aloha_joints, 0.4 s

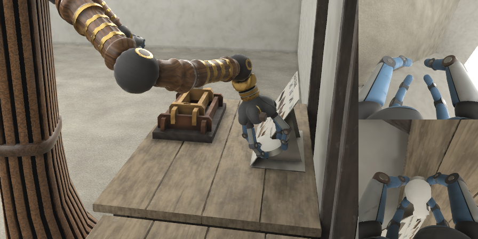R joints 65 67 -104 107 43 -71 -83, 717 -336 921, 41 -5 -91, -62 71 -32, 71, tips 0 -45 178, 44 1 177, 1 46 178, -46 0 178. L joints 107 99 -142 110 0 -58 17, 302 925 979, 26 81 -53, -76 51 40, 51, tips 0 35 179, 36 0 179, 0 -36 179, -35 0 179. Torso joints 445. Base. Camera 294 -1710 1500, 9 94 -33, 100 -9 0
[1.866, 1.729, -2.482, 1.925, 0.005, -1.004, 0.293, 0.26, 0.000, 0.035, 0.179, 0.036, 0.000, 0.179, 0.000, -0.036, 0.179, -0.035, 0.000, 0.179, 1.132, 1.169, -1.816, 1.870, 0.751, -1.231, -1.442, 0.37, 0.000, -0.045, 0.178, 0.044, 0.001, 0.177, 0.001, 0.046, 0.178, -0.046, 0.000, 0.178, 0.445, 0.000, 0.000, 0.000]

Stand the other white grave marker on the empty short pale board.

[1.865, 1.729, -2.482, 1.925, 0.006, -1.005, 0.293, 0.26, 0.000, 0.035, 0.178, 0.035, 0.000, 0.179, 0.000, -0.035, 0.179, -0.035, 0.000, 0.179, 1.178, 1.192, -1.879, 2.113, 0.533, -1.206, -1.435, 0.29, 0.000, -0.018, 0.165, 0.008, -0.001, 0.160, -0.001, 0.007, 0.158, -0.007, 0.000, 0.159, 0.445, 0.000, 0.000, 0.000]
